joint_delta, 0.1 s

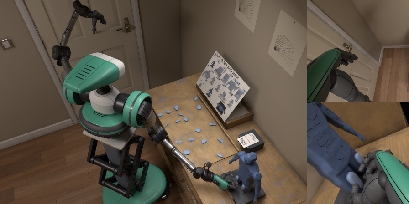R joints 19 2 111 82 68 -28 -9, 79 -768 80, 73 -63 -26, -66 -75 -2, 18, tips 17 24 106, 17 70 108, 7 44 74, -10 40 66, -21 40 60. L joints 106 57 -46 96 79 -115 32, 431 305 629, 0 0 -100, -100 0 0, 96, tips 15 12 123, 21 -106 124, 4 -106 125, -13 -107 122, -28 -104 102. Torso joints 331. Base. Camera -758 -822 1633, 56 37 -74, 47 -88 -9

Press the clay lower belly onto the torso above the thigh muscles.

R519467527543510502490506t499496500i499504500m500500500r500500500l500500500 L500500500499500501499500 B500500500
